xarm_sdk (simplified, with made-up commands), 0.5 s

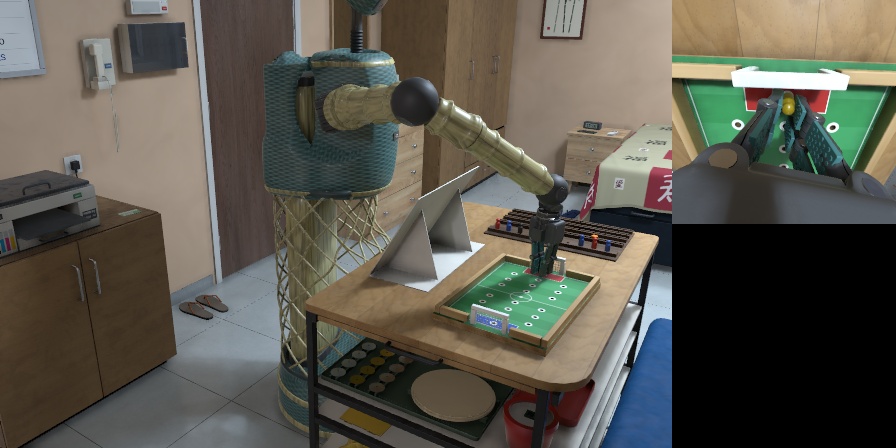R 751 -338 44, 0 0 -100, 87 -49 0, 14. Base. Camera 827 -1996 749, -37 86 -34, 92 39 -1
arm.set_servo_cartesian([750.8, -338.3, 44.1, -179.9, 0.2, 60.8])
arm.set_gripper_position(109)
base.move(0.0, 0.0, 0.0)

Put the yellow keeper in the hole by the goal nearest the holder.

arm.set_servo_cartesian([750.3, -338.2, 39.7, -179.9, 0.2, 60.8])
arm.set_gripper_position(216)
